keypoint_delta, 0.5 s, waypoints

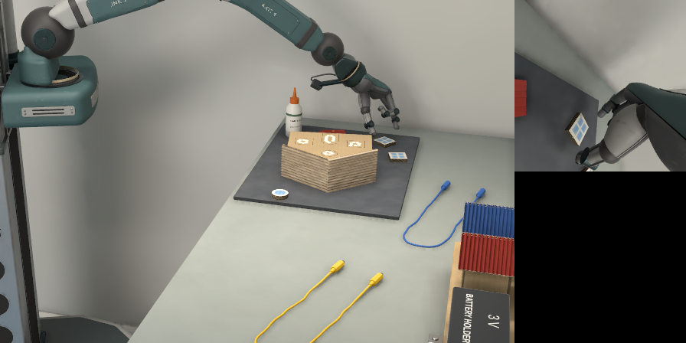R 310 711 1898, 31 86 -40, 79 0 61, 43, tips 15 4 125, 16 81 126, 6 43 75. Base. Camera 762, 0 40 92, 100 -1 0

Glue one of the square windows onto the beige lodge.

R500514501510500507490500492t500510499i500493499m500500499 B500500500
